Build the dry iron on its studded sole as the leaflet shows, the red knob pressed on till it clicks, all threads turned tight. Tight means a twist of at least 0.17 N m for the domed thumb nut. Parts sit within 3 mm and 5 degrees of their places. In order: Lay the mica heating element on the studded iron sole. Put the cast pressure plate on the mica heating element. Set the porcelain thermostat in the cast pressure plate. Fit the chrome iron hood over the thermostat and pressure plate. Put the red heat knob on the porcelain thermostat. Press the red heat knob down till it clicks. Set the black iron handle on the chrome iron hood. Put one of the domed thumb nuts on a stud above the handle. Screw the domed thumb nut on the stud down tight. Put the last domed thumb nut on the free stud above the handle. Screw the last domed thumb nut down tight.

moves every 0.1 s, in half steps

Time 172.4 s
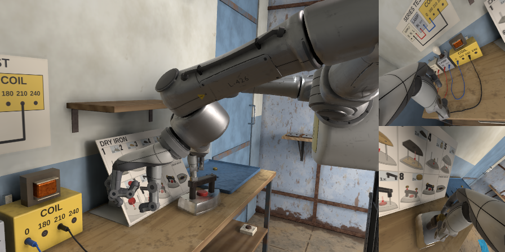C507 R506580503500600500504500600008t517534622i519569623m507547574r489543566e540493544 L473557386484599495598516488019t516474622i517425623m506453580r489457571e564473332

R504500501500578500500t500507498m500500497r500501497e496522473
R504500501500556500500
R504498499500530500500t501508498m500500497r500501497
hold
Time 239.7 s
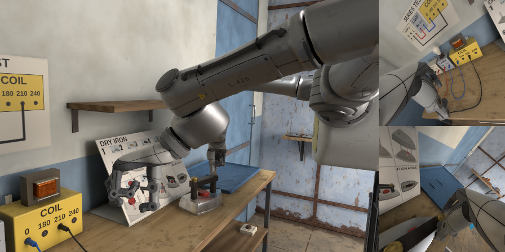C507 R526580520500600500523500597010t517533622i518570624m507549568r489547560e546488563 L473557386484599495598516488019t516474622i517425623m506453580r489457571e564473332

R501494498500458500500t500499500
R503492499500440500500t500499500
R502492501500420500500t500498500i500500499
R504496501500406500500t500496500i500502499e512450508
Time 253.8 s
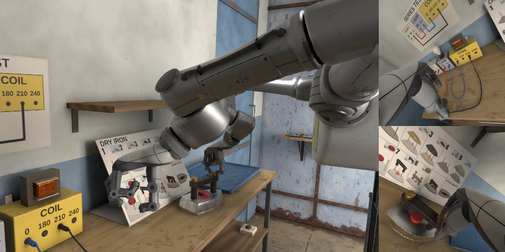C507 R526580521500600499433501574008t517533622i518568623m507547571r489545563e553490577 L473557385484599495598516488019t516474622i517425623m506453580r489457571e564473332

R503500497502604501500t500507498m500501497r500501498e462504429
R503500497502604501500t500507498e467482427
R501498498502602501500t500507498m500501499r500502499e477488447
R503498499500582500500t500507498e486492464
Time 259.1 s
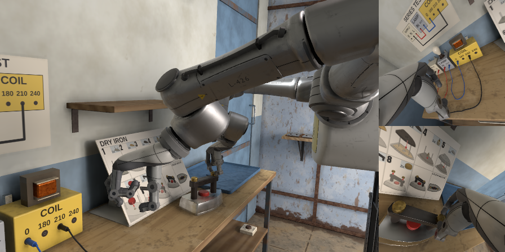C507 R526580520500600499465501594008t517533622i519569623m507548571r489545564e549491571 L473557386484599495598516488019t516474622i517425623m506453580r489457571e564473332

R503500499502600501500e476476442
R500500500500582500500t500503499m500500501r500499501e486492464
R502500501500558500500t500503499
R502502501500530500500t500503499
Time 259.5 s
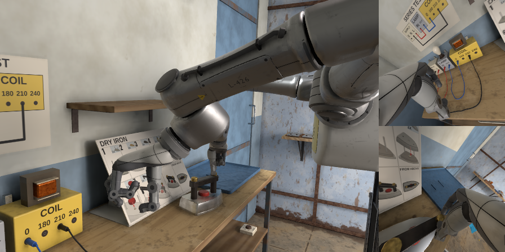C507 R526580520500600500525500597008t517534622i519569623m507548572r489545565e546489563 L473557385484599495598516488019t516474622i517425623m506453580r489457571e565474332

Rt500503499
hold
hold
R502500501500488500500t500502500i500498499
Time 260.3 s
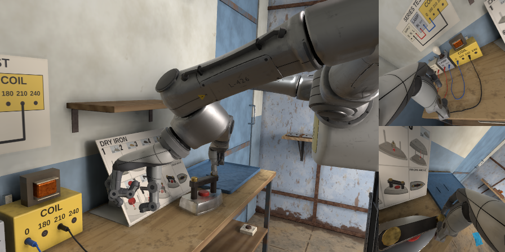C507 R526580520500600500505500600010t517532622i518570624m507548573r489544565e546485563 L473557386484599495598516488019t516474622i517425623m506453580r489457571e565474332

R502496501500406500500t500498500
R502498501500400500500t500496500i500503500
R504498501499398502500
R503498503499398502500m500500502r500500502e530452537
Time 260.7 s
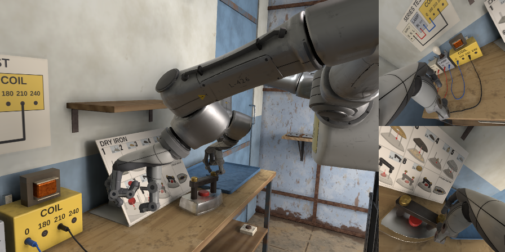C507 R526579520501600500433500575015t516529622i518573624m507548573r489544565e550476568 L473557385484599495598516488019t516474622i517425623m506453580r489457571e565474332

R503498503499398502500i499501500m500499505r500499504
R503496503500400500500m500499506r500499505
R503498503498400499500t500499501
R501498503497400501500m500500503r500500502e548458547
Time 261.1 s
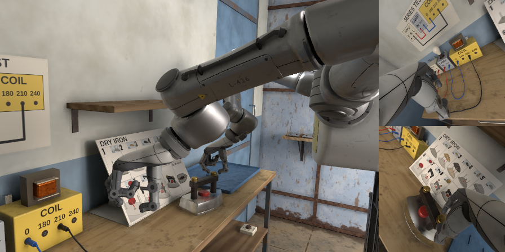C507 R526579520501600501400501509016t516528622i518574624m507547579r489543570e559467578 L473557386484599495598516488019t516474622i517425623m506453580r489457571e564473332

R501498504497400501500r500500501
R503496505498398499500r500500501e537466529
R501498503498398499500e519468506
R497498501497400501500
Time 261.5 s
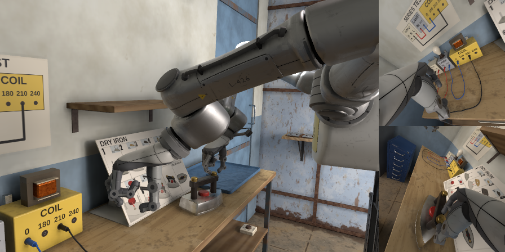C507 R527579520500600501421501439016t516528623i517574624m507547580r489543571e566459583 L473557386484599495598516488019t516474622i517425623m506453580r489457571e564473332

R496498501498404499500
R497500501499420497500
R499504502499444497500e471492440
R499504502501472498500
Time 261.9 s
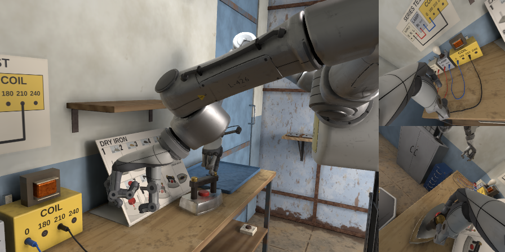C507 R526580520500600500468500405016t516527623i517574624m507547580r489543571e560453569 L473558385484599495598516488019t516474622i517425623m506453580r489457571e564473332

hold
R502498501500500500500
hold
Rt500502500i500498500
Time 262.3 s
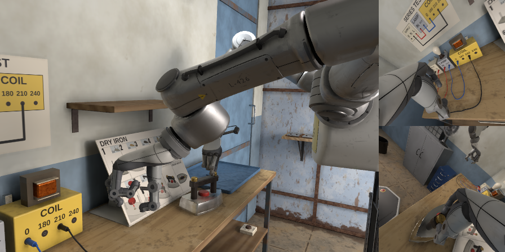C507 R526580520500600500472500404016t516527623i517574624m507547580r489543571e559452567 L473557386484599495598516488019t516474622i517425623m506453580r489457571e565474332

Rt501506500i501495500
R502498501500504500500
R502498501500508500500t501506500i501495500
R502498501500514500500t500500499i500495500
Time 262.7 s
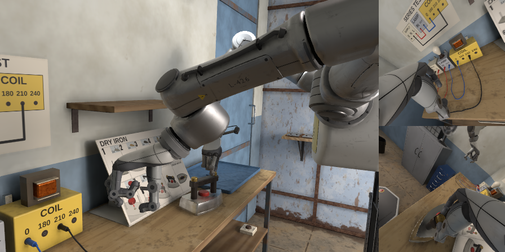C507 R526580520500600501469501405010t516531623i518569624m507547580r489543571e560452568 L473557386484599495598516488019t516474622i517425623m506453580r489457571e565474332

R504500501499532502500t500504499i500498499
R504500501499556502500t501507497i501495497m500500498r500500498
R504500501497580501500t501512497i501493496m500500496r500500497
R504500499498596499500t501511497r500500497e540586613
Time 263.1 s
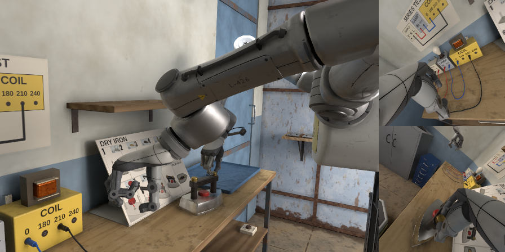C507 R526580520500600500443500418010t516531622i519567623m507547579r489543570e564457580 L473557385484599495598516488019t516474622i517425623m506453580r489457571e565474332

R506500502500602500500t501511497m500500497r500500497e529606595
R506500500500604500500t501510497i501494498m500500497r500500497
R504500499499606502500t500508498m500500497r500500497e476588509
R503500497501606503500t500505499i501496499m500500497r500501497
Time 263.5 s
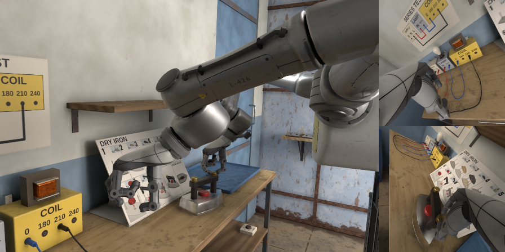C507 R526580521501600499401501488008t517534622i518568623m507547574r489544565e566477592 L473557386484599495598516488019t516474622i517425623m506453580r489457571e565473332

R503500497502604501500t500503499m500500497
R503502497502604501500
R503502499502606501500t500503499m500501500r500501500
R503502499502606501500
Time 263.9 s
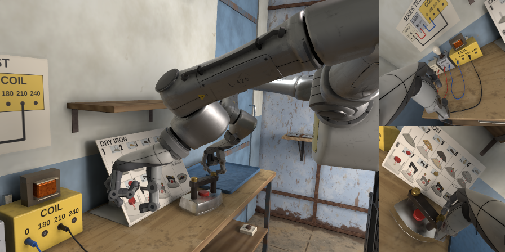C507 R526580520501600499420501560008t517533622i519568623m507547571r489545564e555488581 L473557385484599495598516488019t516474622i517425623m506453580r489457571e564473332

R503502497502604501500t500504500m500500501r500500501e457532432
R503502497502604501500t500504500m500500501e458496420
R503502497502604501500t500503500e465478424
R503502499502602501500t500503499e475486440
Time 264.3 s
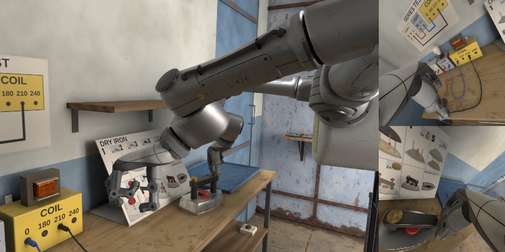C507 R526580520500600500483500599008t517534622i519569623m507547573r489545564e547490567 L473557386484599495598516488019t516474622i517425623m506453580r489457571e564473332

R502502501500582500500e486492464
R502502501500558500500
R503502499500532500500
hold
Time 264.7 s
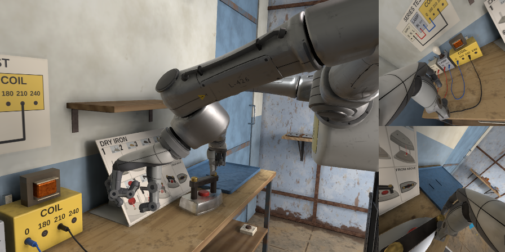C507 R526580520500600500528500596008t517534622i519568623m507548573r489545564e546489563 L473557386484599495598516488019t516474622i517425623m506453580r489457571e565474332

hold
R502498501
hold
hold
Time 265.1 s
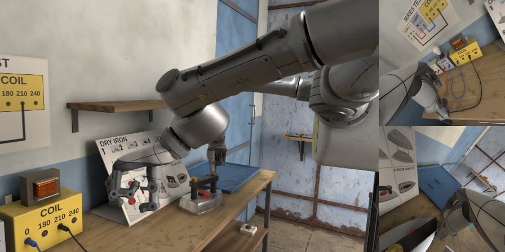C507 R526579520500600500529500596008t517534622i519568623m507548573r489545564e546489563 L473557385484599495598516488019t516474622i517425623m506453580r489457571e565474332

Rt500505499i500495498
Rt500504499
R503502499500490500500t500502500i500498500
R503502499500478500500t500499500i501500500
R503500499500460500500i501501500
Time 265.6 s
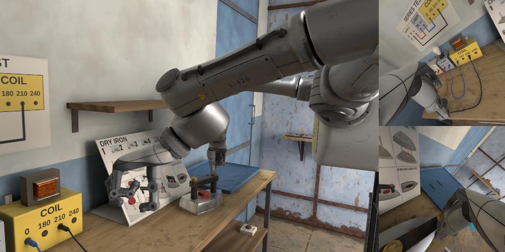C507 R526580520500600500522500598008t517534622i518568623m507548573r489545564e546488563 L473557386484599495598516488019t516474622i517425623m506453580r489457571e565474332

R503496499500442500500t500498500i500501500
R503496499500424500500t500498500i500501500
R504496501500410500500t500497500i500502500
R504498501499400502500t499496500i499503500
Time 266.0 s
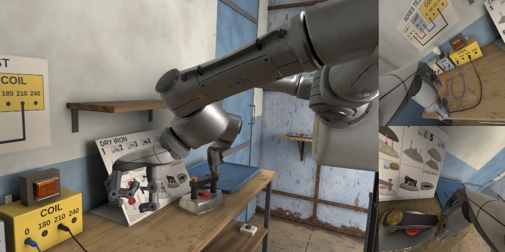C507 R526579520501600500469500595012t517531622i519571623m507548573r489545564e547482564 L473557385484599495598516488019t516474622i517425623m506453580r489457571e565474332

R503496503499398502500
R503498503500398500500m500500503r500499503
R503498503498400499500t500499500i500501500m500499505r500499505
R503498503498400499500m500500505r500499505e544456554
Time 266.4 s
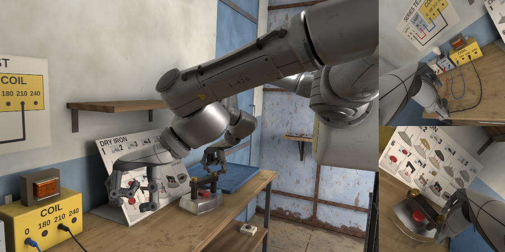C507 R526579520501600500413500549016t516528622i518573623m507547576r489544567e553472573 L473557386484599495598516488019t516474622i517425623m506453580r489457571e565474332

R503496503497398501500t500499500m500500504
R503498503497398501500r500500502
R501498503498400499500
R501498503498400499500m499500501e536464526
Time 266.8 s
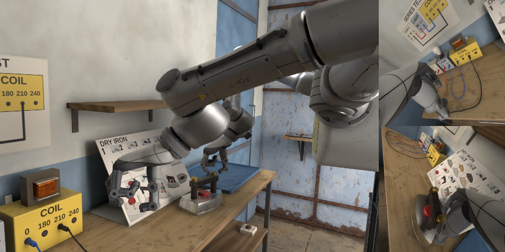C507 R527579520500600501403501476017t516527622i518574623m507547579r489543571e563463582 L473557386484599495598516488019t516474622i517425623m506453580r489457571e565474332

R499498502498398499500e520464502
R497498501497400501500
R496496501497402501500
R497498501498418499500
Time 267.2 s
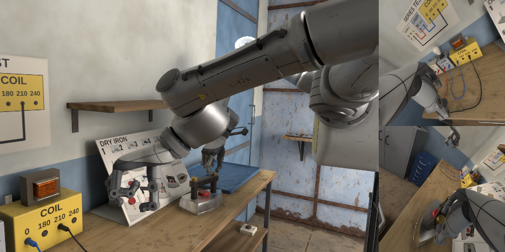C507 R526579520499600500445500417017t516527622i518574623m506547580r489544571e563454576 L473557386484599495598516488019t516474622i517425623m506453580r489457571e565474332

R499504502499440497500
R501506504501466498500
hold
R501498503500498500500
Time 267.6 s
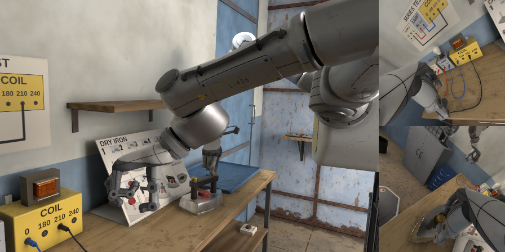C507 R526580520500600500472500404017t516527622i518574623m506547580r489544571e560453569 L473557386484599495598516488019t516474622i517425623m506453580r489457571e565474332

hold
hold
R503500499500502500500t500501500
R502500501500504500500t501504500i500496500
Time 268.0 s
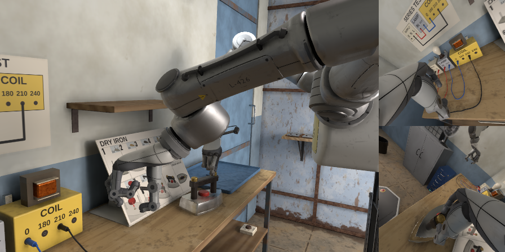C507 R526580520500600500471500404017t516527622i518574623m506547580r489544571e560453569 L473557385484599495598516488019t516474622i517425623m506453580r489457571e565474332

R502498501500508500500
R502498501500514500500t501504500i500496500
R504498501500534500500t500499500i500495500
R504498501499556502500t500499500
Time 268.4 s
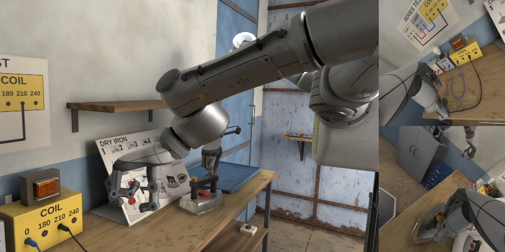C507 R526580520500600500459501409012t516530622i518569624m506547580r489544571e561453571 L473557386484599495598516488019t516474622i517425623m506453580r489457571e565474332

R504500501499580502500i501495500
R504500501500598500500t500503500i500498499
R508500502500604500500t501507499i501496498m500500498r500500498e527604594
R505498504499606502500t501510498i501493497m501500496r500500497e503602556
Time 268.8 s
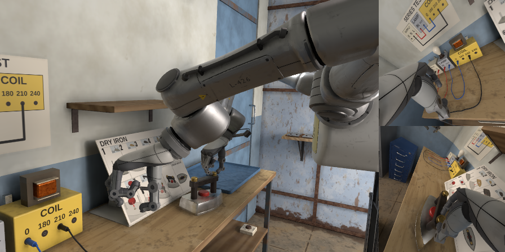C507 R526580520501600500412501453010t517531622i518568624m506547579r489544571e567467589 L473557386484599495598516488019t516474622i517425623m506453580r489457571e565474332

R504498501499606502500t500507498i501491496r500500497
R502500501501608503500t500505498m500500497r500500497e451566470
R504500499502608501500t500505498m500500497r500500497
R504500499502608501500t500505498m500500497r500500497
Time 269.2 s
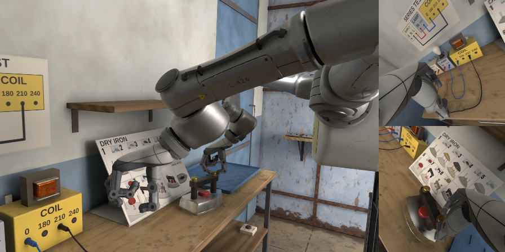C507 R526580520501600500404501529008t517533622i518567623m507547575r489544566e560482586 L473557385484599495598516488019t516474622i517425623m506453580r489457571e565474332

R504500499502606501500t500506498m500500497r500501497
R505502497501606503500t500506498m500500497r500501497
R505502497502606501500t500506498m500500497r500501497e458534432
R505502497502604501500t500505499i501493498m500500497e462498427
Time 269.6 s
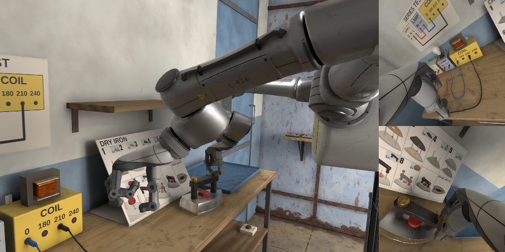C507 R526580520500600499444500583008t517533621i518567623m507547571r489545563e550492573 L473557386484599495598516488019t516474622i517425623m506453580r489457571e565474332

R503500499502584501500t499506499m500501498r500501498e474484443
R503500499500558500500t499506498i501492497m500501498e485482462
R503500499500530500500t499505499m500501499r500502499
Rt499505499m500501499
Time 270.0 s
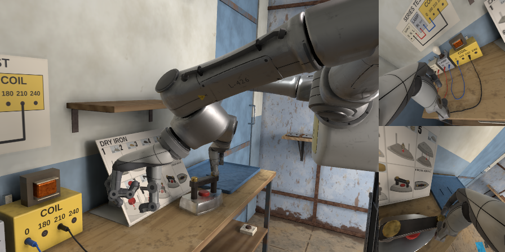C507 R526580520500600500495500600008t517533622i518567623m507548568r489546560e547488565 L473557386484599495598516488019t516474622i517425623m506453580r489457571e565474332

Rt499505498
Rt499506498
R502498501500500500500t499506498
Rt499506498
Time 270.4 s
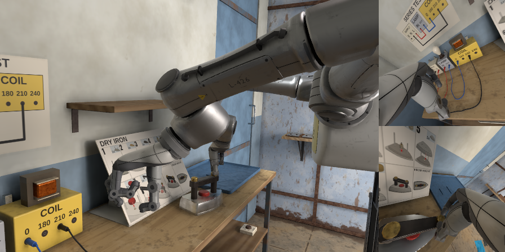C507 R526580520501600500496500600009t517533622i518567623m507549568r489547560e547488565 L473557386484599495598516488019t516474622i517425623m506453580r489457571e565474332

Rt499506498
Rt499506498i501493497
Rt499506498
Rt499506498
R504498501t499506498
Rt499506498
Rt499507498i501492497
R504498499500492500500t500504499i501496499
R505500497499482502500t500499500i500501500
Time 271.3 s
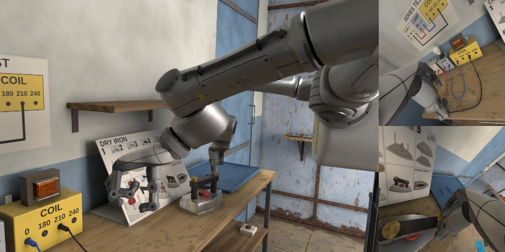C507 R526580520501600500494500600009t517533622i518567623m507549568r489547560e547488565 L473557386484599495598516488019t516474622i517425623m506453580r489457571e565474332

R503500497499464502500
R505496497500446500500t500498500
R504496499500426500500t500498500i500500499
R502496501500410500500t500498500i500500499
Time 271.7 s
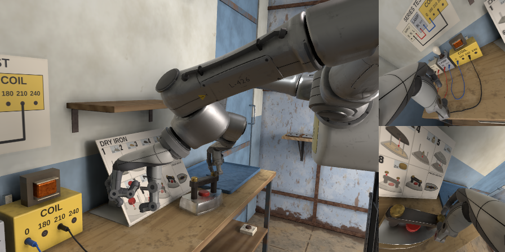C507 R527580520500600500458500591012t517531622i518569623m507549568r489547560e548483566 L473557386484599495598516488019t516474622i517425623m506453580r489457571e565474332

R504498501500400500500t500497500i500503499
R504498501498398499500
R503498503498398499500i500503500m500499502r500499502
R503496503497398501500i500502501m500499505r500498505e551454558
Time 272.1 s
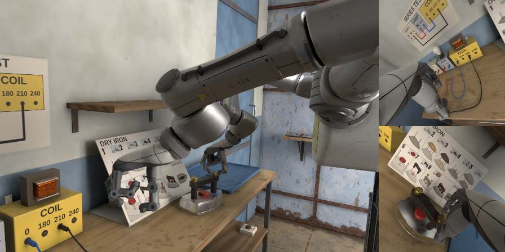C507 R527580520501600501408501538016t516528622i518572622m507549568r489547561e555474576 L473557385484599495598516488019t516474622i517425623m506453580r489457571e565474332

R503498503497398501500m500498508r500497507
R501498503497396501500i499501501m500499508r500498507
R501498503498396499500t500499500m500500506r500499505
R501498504498398499500m500500504r500500503e523452501
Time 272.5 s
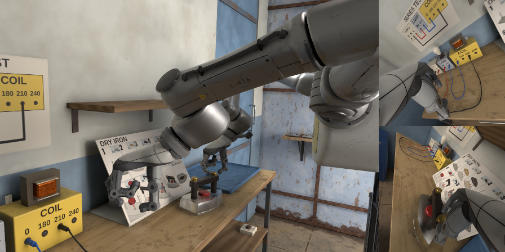C507 R527580520500600501407501464016t516528622i517574624m507547577r489544569e565464585 L473557386484599495598516488019t516474622i517425623m506453580r489457571e565474332

R499496502497398501500r500500502
R496496501497398501500
R497500501498412499500e462456408
R499504502501434498500
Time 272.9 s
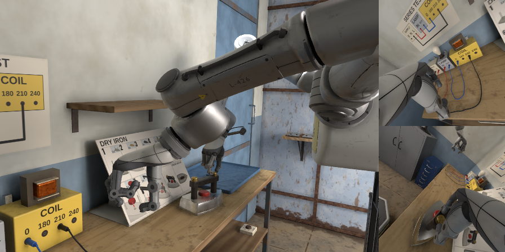C507 R527580520500600500453500412017t516527622i517574624m507547579r489544571e562453573 L473557385484599495598516488019t516474622i517425623m506453580r489457571e565474332

R499504502501460498500
R501504503
R501500503498498499500
hold
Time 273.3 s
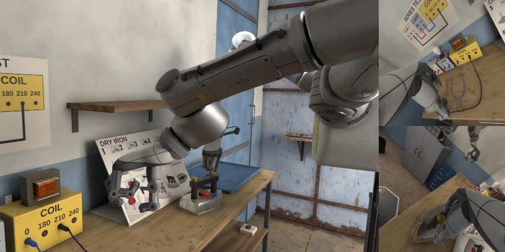C507 R526581520500600500470500405017t516527622i517574624m507547579r489544571e559453567 L473557386484599495598516488019t516474622i517425623m506453580r489457571e565474332

hold
hold
Rt500501500i500498500
Rt501504500i501495500
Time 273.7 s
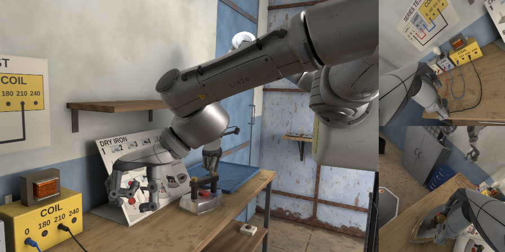C507 R526581520500600500470500405016t516527622i517574624m507547579r489544571e559453568 L473557385484599495598516488019t516474622i517425623m506453580r489457571e565474332

hold
Rt501504500i501495500
Rt500499500i500495500
Rt500500501i500499499
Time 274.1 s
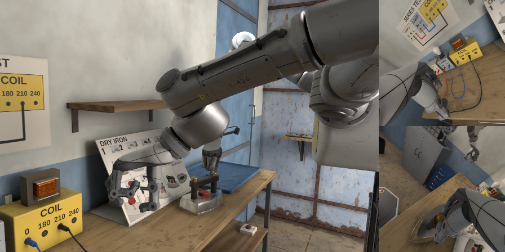C507 R526581520500600500469500405011t516530622i518569624m507547579r489544571e559453568 L473557386484599495598516488019t516474622i517425623m506453580r489457571e565474332

Rt501510497i502490495m500500499r500500499
Rt502521493i504482490m500500497r500500497
R504500501500506500500t503526490i505477488m500500496
R504500501500528500500t502524491r500500497
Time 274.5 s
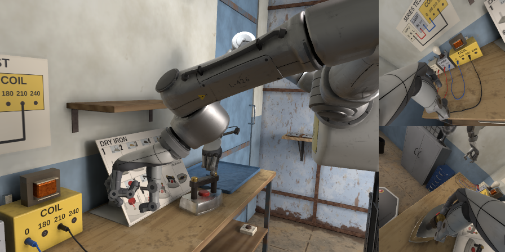C507 R526581520500600500469500405008t517533621i520567622m507547577r489544569e559453568 L473557386484599495598516488019t516474622i517425623m506453580r489457571e565474332

R504500501499556502500t502524491i504478488m500500497r500500497
R504502499499580502500t502524491m500500497r500500497
R506502500500596500500t502525491m500500497r500500497e544590621
R508502501501602498500t502525491i503479489m500500497r500501497e533612603
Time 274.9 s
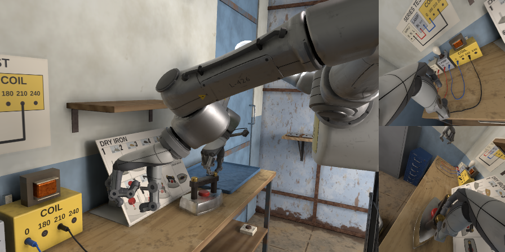C507 R526580520500600500425500434007t517533621i520566622m507547573r489544565e567462586 L473557386484599495598516488019t516474622i517425623m506453580r489457571e565474332

R506502500500598500500t502525490m500500497r500501497e510608562
R504502499499580502500t502524490i503478488m500500497r500501497
R503504499499562502500t503524490m500501498
R503504499500554500500t502524490m500501498r500501498
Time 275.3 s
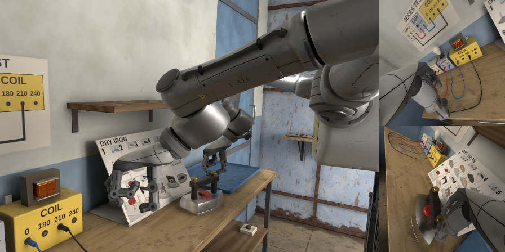C507 R526580520500600500401500487007t517533621i518566623m507547569r489545561e567479593 L473557385484599495598516488019t516474622i517425623m506453580r489457571e565474332

R503504499500556500500t503524491m500501499r499502499
R503504499500558500500t503524491m500501499e463534463
R503504499500558500500t502524491
R503504499500558500500t502524490
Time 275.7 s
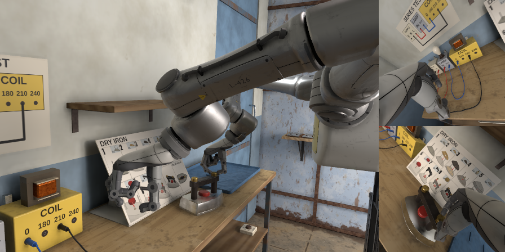C507 R526580520500600500404500528008t517533622i518566623m507548568r488547560e560485587 L473557386484599495598516488019t516474622i517425623m506453580r489457571e565474332

R503504499500558500500t502525490
R503504499500558500500t502525490
R503504499502554501500t502525490
R503504499502534501500t502525490
